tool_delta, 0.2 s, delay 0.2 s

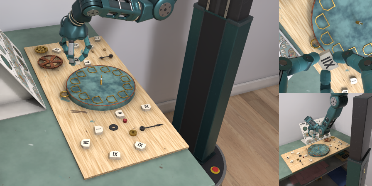R -169 721 1144, 0 100 0, 83 0 -56, 26, tips 0 -20 152, 20 11 153, -18 11 152. Base. Camera 889, 5 60 80, 100 -9 0

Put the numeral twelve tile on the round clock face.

R501500542500500500485t500504499i492495497m504498498 B500500500
